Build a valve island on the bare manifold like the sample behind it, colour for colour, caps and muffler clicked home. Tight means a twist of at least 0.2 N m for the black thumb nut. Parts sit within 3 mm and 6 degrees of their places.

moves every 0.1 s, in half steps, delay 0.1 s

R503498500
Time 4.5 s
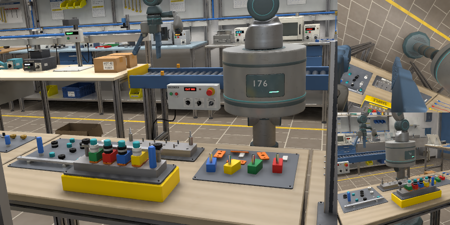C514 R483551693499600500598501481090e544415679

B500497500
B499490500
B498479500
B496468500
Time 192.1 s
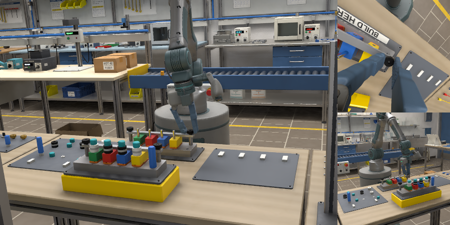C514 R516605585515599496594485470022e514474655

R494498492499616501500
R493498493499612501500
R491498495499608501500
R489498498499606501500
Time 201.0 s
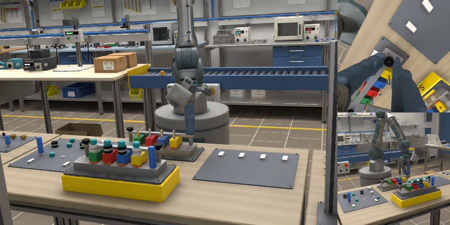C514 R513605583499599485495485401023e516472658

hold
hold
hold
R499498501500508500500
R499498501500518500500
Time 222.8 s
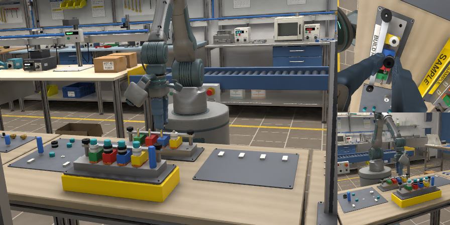C514 R486599584499600498466497406023e507474655

R501508501
R501508501
R501510501
R500510503
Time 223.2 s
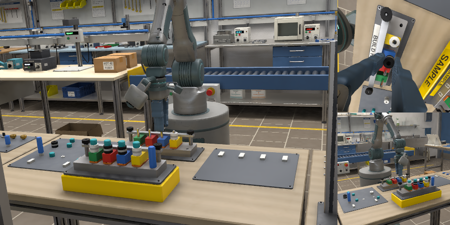C514 R486601584499600498466498406023e507474654

R500508503
R501508501
R501508501
R500510500
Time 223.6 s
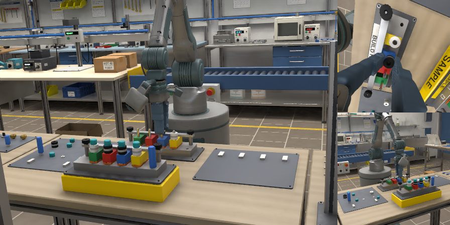C514 R486604584499600498465498406023e506475652

R500510503
R500510503
R501508501
R501508501
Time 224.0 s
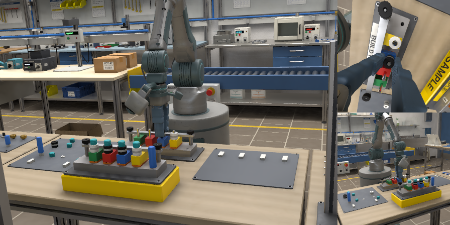C514 R486606584499600498466498406023e506476650

hold
R500500503
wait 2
R501500501500500500510
R501500501500500500508
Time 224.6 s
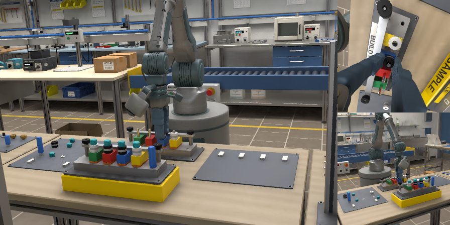C514 R486607584500600498465498406023e506476650

hold
hold
R500490503
R499466499499500501500
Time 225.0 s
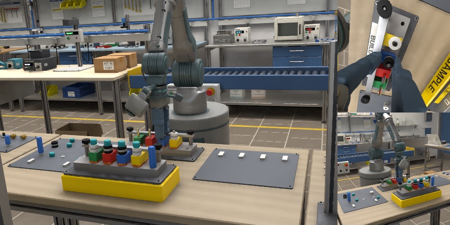C514 R486607584500600498465498406031e506476650

R489446503
R467442513
R436456523
R404480534
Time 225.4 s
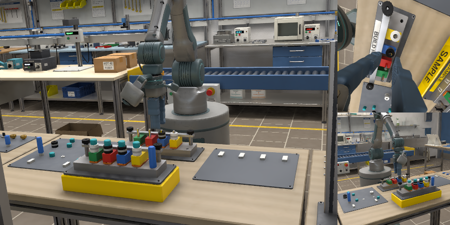C514 R479597586499600497466497406031e505473657

R381498540
R373506544503500500500
R373506546
R373506546
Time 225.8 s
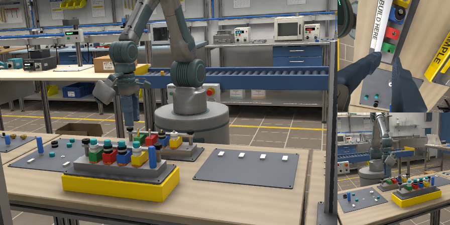C514 R453597594500600498466498406031e495475658

R373504546
R373504546
R373506546501500501500
R373506544
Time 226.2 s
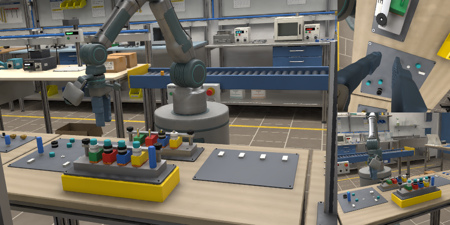C514 R425599604501600498466499406031e482479658

R373506544
R372504545503500503500
R374506545
R379510543
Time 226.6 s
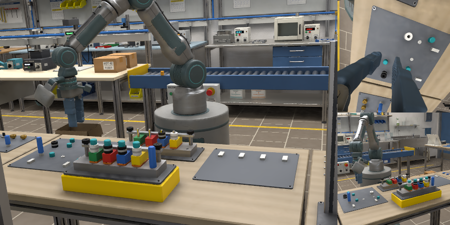C514 R398600613501600499466500406031e467487658

R393522537
R419544529
R447558519
R475554510
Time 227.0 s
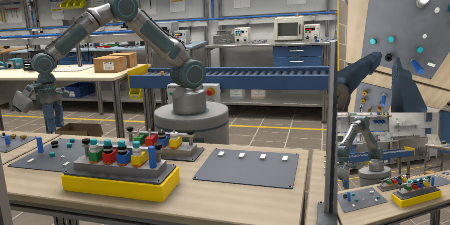C514 R379609620501600500466500406031e453497657

R494538503
R501518501
hold
hold
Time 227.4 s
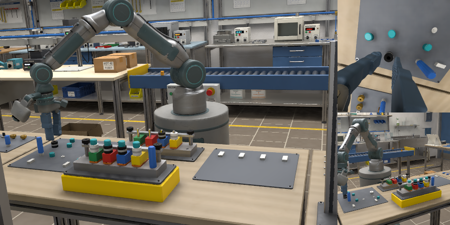C514 R378614620500600500466500406031e451500657

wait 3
R504496501
R506496500
hold
hold
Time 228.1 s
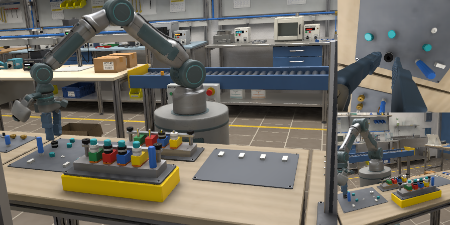C514 R378614620500600500466500406031e451499656

hold
hold
hold
R501496501
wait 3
R503514503
R503532503
R503534503
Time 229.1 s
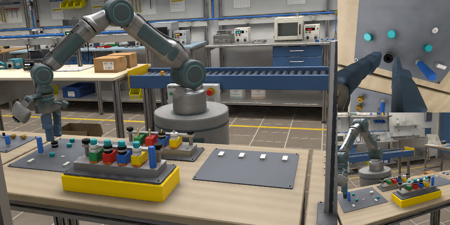C514 R379617620500600500466500406031e450501656

R503524503500500500500
R503512503
hold
hold
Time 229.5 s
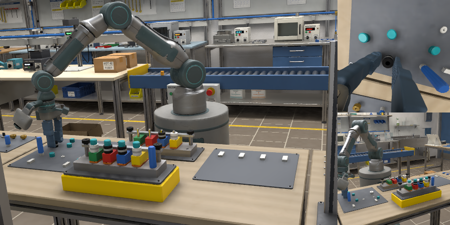C514 R379621620500600500466500406031e449502655

hold
R501496501500500500485
hold
hold
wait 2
